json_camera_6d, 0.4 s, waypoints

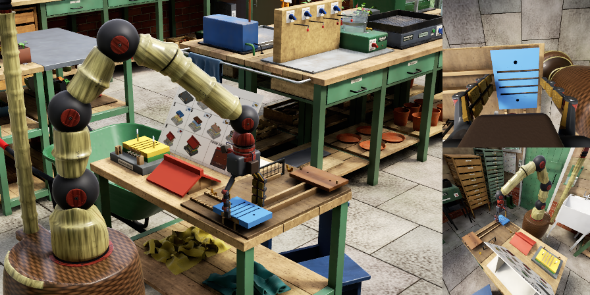R 64 179 1999, 0 93 37, -74 24 -62, 113. Base. Camera 952, -1 -93 -37
{"arm": {"position": [0.064, 0.179, 1.999], "rotation": [0.668, 0.275, -0.691, -0.744, 0.243, -0.623], "gripper": 0.113}, "base": [0.000, 0.000, 0.000]}

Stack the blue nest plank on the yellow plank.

{"arm": {"position": [0.063, 0.183, 2.000], "rotation": [0.670, 0.272, -0.691, -0.743, 0.244, -0.624], "gripper": 0.090}, "base": [0.000, 0.000, 0.000]}
